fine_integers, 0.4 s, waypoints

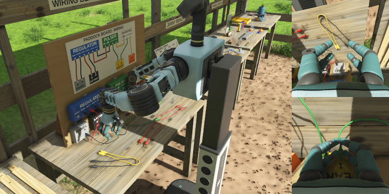R 553 -112 61, 2 0 -100, -1 100 0, 0, tips 19 -8 129, 19 6 129, -19 13 130, -19 -12 130. L 296 402 236, 7 -1 -100, 17 99 0, 35, tips 19 26 131, 19 -26 131, -19 -26 131, -19 26 131. Base. Camera -411 1102 992, 50 -71 -49, -82 -56 -2
55274,-11213,6052,-111,31245,-5,0,1854,-807,12865,1857,629,12867,-1857,1268,13049,-1857,-1150,13023,29554,40214,23591,2615,30636,-37,3542,1852,2580,13123,1857,-2583,13112,-1857,-2613,13096,-1857,2608,13099,0,0,0

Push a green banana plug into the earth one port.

52563,-11142,8136,769,31286,-49,2643,1856,-2075,13169,1857,2231,13151,-1857,2097,13134,-1857,-2126,13100,29593,40214,23586,2616,30640,-18,3559,1852,2550,13120,1857,-2584,13097,-1857,-2577,13079,-1857,2573,13082,31,3,2
